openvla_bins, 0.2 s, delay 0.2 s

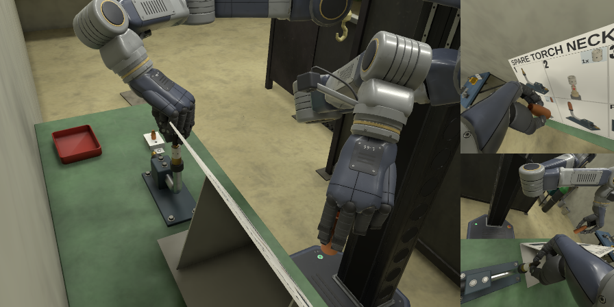R -105 -31 762, -4 82 57, 97 17 -17, 1, tips 16 36 124, 16 59 125, 7 45 62, -10 43 56, -22 42 51. L 144 107 553, -4 82 58, 40 -52 76, 17, tips 16 -29 124, 24 -62 126, 6 -61 126, -10 -43 56, -22 -42 51. Base. Camera 607, 4 -82 -58

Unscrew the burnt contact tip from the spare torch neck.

128 128 128 127 157 149 12 128 124 128 128 132 129 128 128 128 128 128 128 128 128 128 128 128 128 128 128 128 5 128 128 128 128 128 128 128 128 128 128 128 128 128 128 128 128 128 128
